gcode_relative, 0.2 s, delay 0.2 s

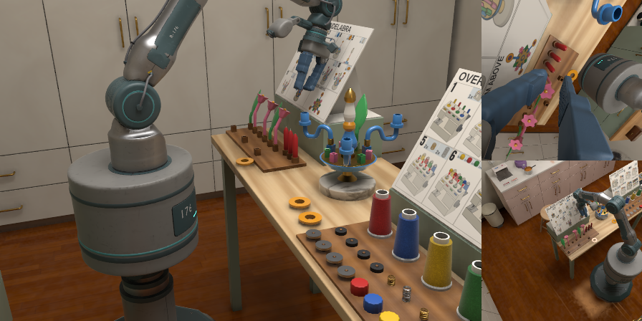R 401 348 992, -24 -31 -92, -58 -71 39, 24. Base. Camera 738 -1106 1330, -32 88 -36, 94 33 -5

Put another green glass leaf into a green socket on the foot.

G91 G1 X-22.1 Y27.1 Z-14.1 A-1.3 B1.3 C-5.3 S24.0
